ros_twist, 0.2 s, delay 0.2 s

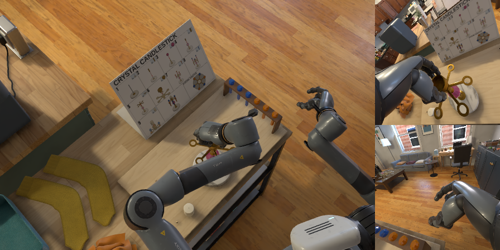R 537 -424 1016, 67 18 -72, 26 -97 0, 29, tips 17 15 124, 26 78 125, 6 43 74, -13 41 66. L 539 -35 1063, -2 -3 -100, -84 -55 3, 48, tips 17 -14 124, 26 -79 125, 6 -79 125, -13 -40 66. Camera 67 270 2229, 43 -20 -88, -48 -88 -4

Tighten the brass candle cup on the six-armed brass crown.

right_twist: {linear: {x: 0.000, y: 0.000, z: 0.000}, angular: {x: 0.00, y: 0.00, z: 0.00}}
right_gripper: {position: 0.029}
right_thumb: {thumb_x: 0.000, thumb_y: 0.000, thumb_z: 0.000}
right_index: {index_x: 0.000, index_y: 0.000, index_z: 0.000}
right_middle: {middle_x: 0.000, middle_y: 0.000, middle_z: 0.000}
right_ring: {ring_x: 0.000, ring_y: 0.000, ring_z: 0.000}
left_twist: {linear: {x: 0.000, y: 0.000, z: 0.000}, angular: {x: 0.01, y: 0.01, z: 0.46}}
left_gripper: {position: 0.041}
left_thumb: {thumb_x: 0.000, thumb_y: 0.006, thumb_z: 0.000}
left_index: {index_x: -0.002, index_y: 0.013, index_z: 0.000}
left_middle: {middle_x: 0.000, middle_y: 0.020, middle_z: 0.000}
left_ring: {ring_x: 0.000, ring_y: 0.000, ring_z: 0.000}
